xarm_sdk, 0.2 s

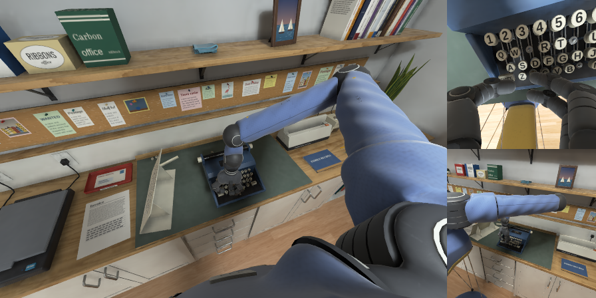R 518 -191 84, 2 9 -100, -26 -96 -9, 20, tips 0 -21 159, 15 22 165, -15 20 159. Base. Head -20 45. Camera 132 -37 818, 66 -24 -71, -34 -94 0
arm.set_servo_cartesian([517.8, -191.2, 84.2, -174.9, 0.1, -14.9])
arm.set_gripper_position(110)
arm.move_thumb(0.0, -21.2, 158.6)
arm.move_index(15.2, 22.5, 164.6)
arm.move_middle(-15.2, 19.6, 159.5)
base.move(0.0, 0.0, 0.0)
head.move(-19.9, 45.0)

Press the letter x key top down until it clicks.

arm.set_servo_cartesian([535.2, -194.8, 103.7, -179.5, 0.3, -20.5])
arm.set_gripper_position(108)
arm.move_thumb(0.0, -21.8, 158.8)
arm.move_index(15.2, 20.5, 161.6)
arm.move_middle(-15.2, 19.3, 159.6)
base.move(-0.1, -0.2, -0.1)
head.move(-19.9, 44.9)
